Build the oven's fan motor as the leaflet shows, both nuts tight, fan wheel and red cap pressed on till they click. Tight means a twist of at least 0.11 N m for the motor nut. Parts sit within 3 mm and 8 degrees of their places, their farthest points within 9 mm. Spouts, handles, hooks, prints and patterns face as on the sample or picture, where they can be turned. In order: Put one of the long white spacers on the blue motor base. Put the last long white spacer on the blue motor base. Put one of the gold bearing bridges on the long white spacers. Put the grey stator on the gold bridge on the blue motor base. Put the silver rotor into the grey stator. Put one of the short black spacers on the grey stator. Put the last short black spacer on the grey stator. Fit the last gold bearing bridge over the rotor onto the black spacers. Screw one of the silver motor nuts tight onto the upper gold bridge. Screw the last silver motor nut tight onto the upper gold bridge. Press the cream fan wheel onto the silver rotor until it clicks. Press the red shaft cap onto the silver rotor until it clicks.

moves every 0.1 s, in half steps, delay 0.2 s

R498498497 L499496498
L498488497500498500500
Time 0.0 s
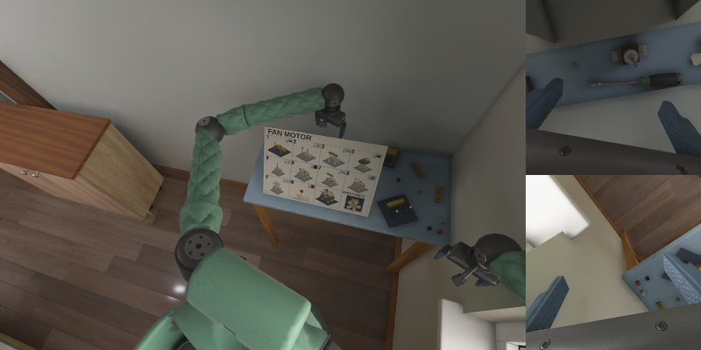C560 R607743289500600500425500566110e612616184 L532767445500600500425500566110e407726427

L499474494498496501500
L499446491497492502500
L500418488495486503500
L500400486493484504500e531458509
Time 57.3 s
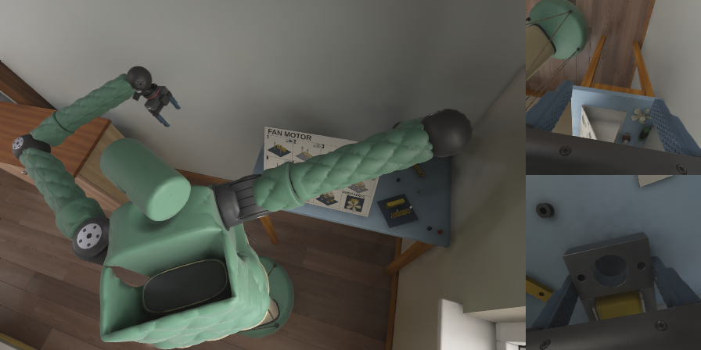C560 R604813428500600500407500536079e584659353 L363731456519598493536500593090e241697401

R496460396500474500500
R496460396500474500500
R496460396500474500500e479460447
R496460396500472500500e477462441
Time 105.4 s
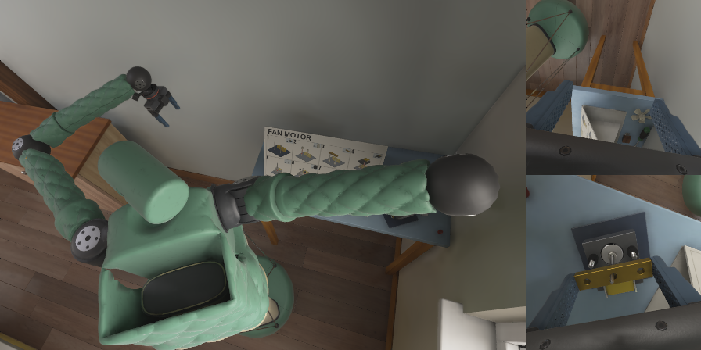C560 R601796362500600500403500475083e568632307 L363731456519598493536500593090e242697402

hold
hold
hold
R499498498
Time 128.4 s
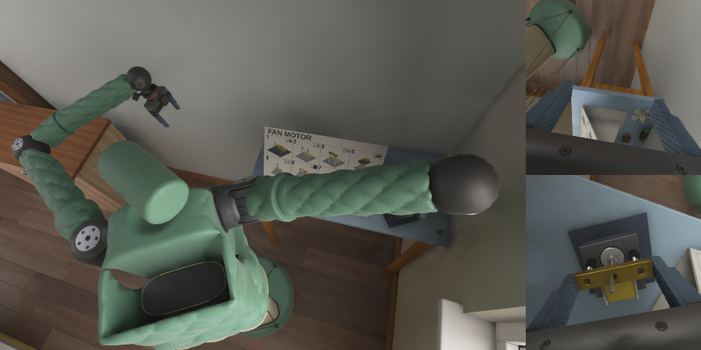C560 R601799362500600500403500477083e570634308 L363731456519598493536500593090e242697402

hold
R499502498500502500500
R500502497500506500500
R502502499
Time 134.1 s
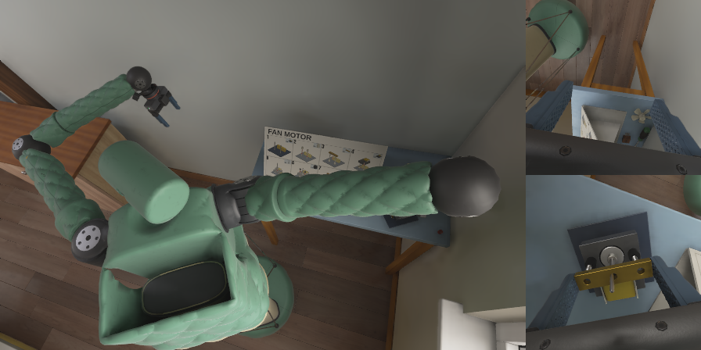C560 R601799362500600500403500475083e570634307 L363731456519598493536500593090e242697402

hold
hold
R499500498
R500504497500502500500
R499506496
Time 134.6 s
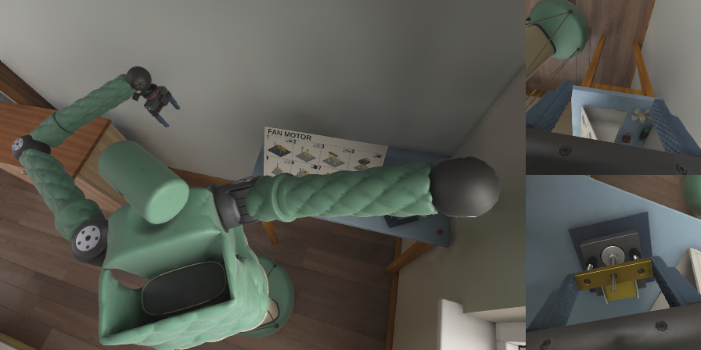C560 R601799362500600500403500475083e570635307 L363731456519598493536500593090e242697402

R497510497
R500498497
hold
R500498497
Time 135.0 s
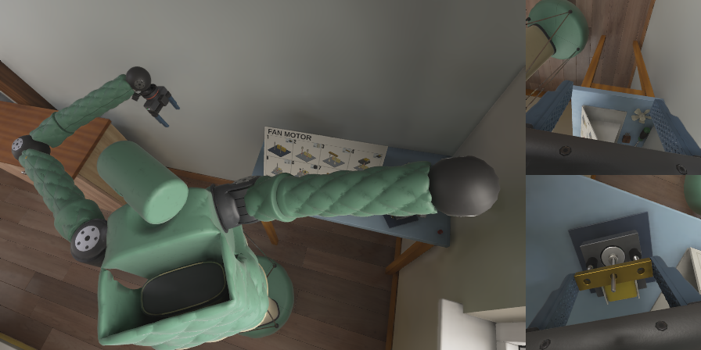C560 R601799362500600500403500476083e571635307 L363731456519598493536500593090e242697402

hold
hold
hold
R496496498
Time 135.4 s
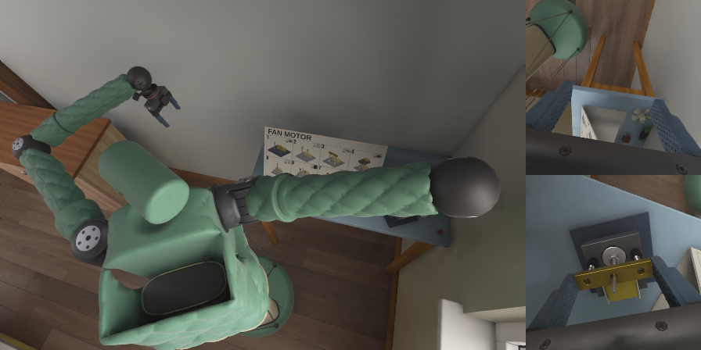C560 R602799362500600500403500476083e570635307 L363731456519598493536500593090e242697402

R497492497
hold
hold
hold
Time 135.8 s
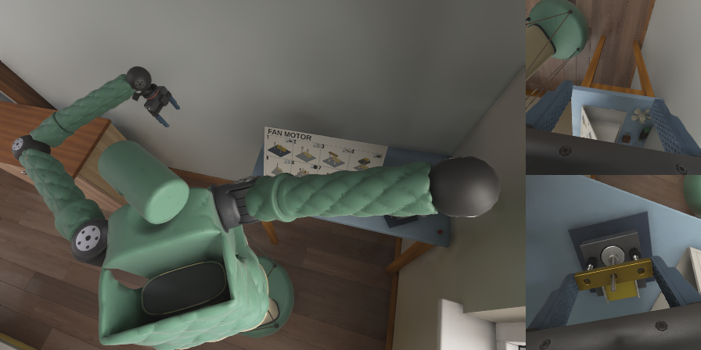C560 R601799362500600500403500476083e570635307 L363731456519598493536500593090e242697402

R498498494
hold
R499498496
hold
hold
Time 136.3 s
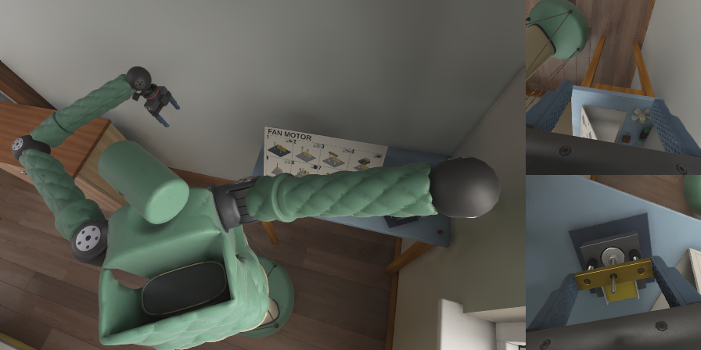C560 R601799362500600500403500476083e570634306 L363731456519598493536500593090e242697402

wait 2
R497498497
R499500498
R499504498
R499504498
R499504498
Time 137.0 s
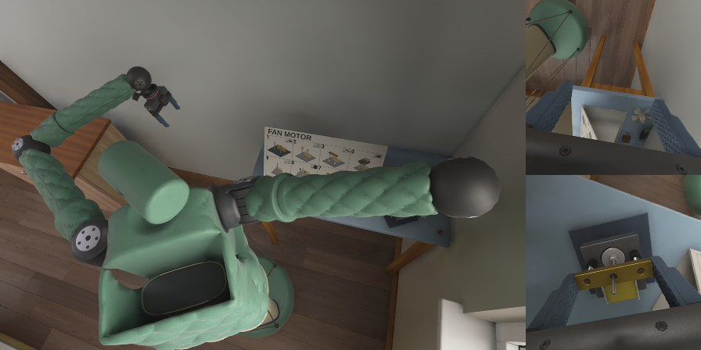C560 R601799362500600500403500476083e570635307 L363731456519598493536500593090e242697402

R499504498
R499506498
R499506498
R497506497
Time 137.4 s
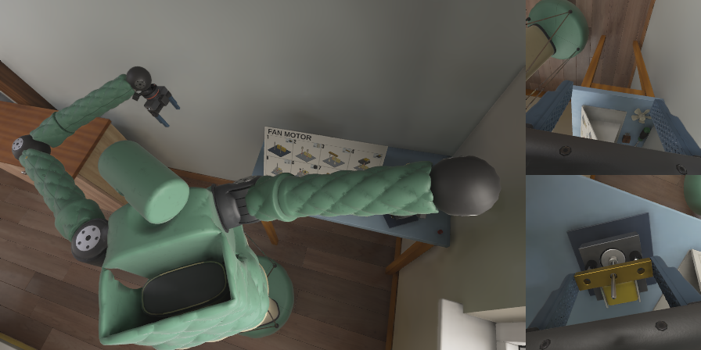C560 R601801362500600500403500476083e571636308 L363731456519598493536500593090e242697402

R497508497
R499508498
R499508498
R499508498
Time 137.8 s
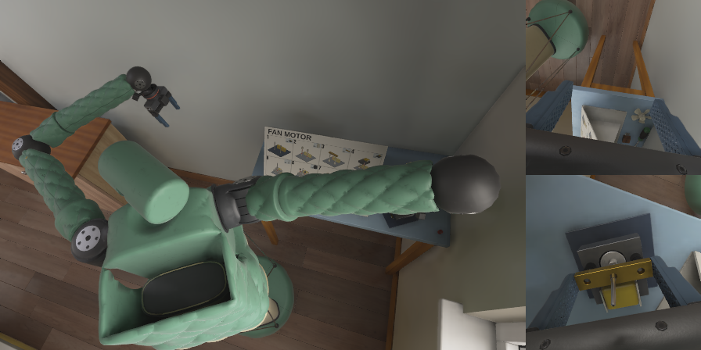C560 R601803362500600500403500476083e572637309 L363731456519598493536500593090e242697402

R499506498
R499506498
R497504497500500500510
R497500497500500500507
